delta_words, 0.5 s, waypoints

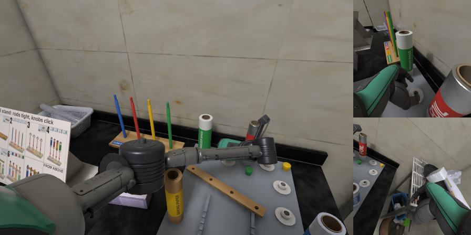R 436 260 76, 0 100 0, 60 0 80, 11, tips 14 28 124, 15 65 125, 7 44 74, -10 41 66, -22 39 60. L 192 487 507, 26 82 51, 89 0 -46, 23, tips 15 -20 124, 15 -74 125, 6 -43 75, -10 -40 67, -21 -39 60. Base. Head 29 28. Camera 1361, -2 54 84, 100 4 0

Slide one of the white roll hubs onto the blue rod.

R right 0 open 1t499500500i500500501m500500500r500500499l500500500 L right 2 down 45 away 9 tipaway 0 open 1t500500500i500500500m500499500r500500500l500500500 B500500500
